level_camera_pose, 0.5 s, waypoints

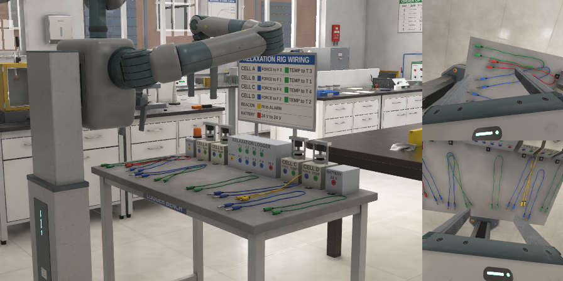R -35 184 2126, 0 100 0, 61 0 -79, 128. L -357 373 2497, -13 99 8, 52 0 85, 128. Base. Camera 542, 0 17 99, 100 1 0
R491546781500600500561500421128 L411593874487599508552500585128 B500500500

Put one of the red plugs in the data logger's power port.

R496553776503600501527500404104 L410597875484599507537499593104
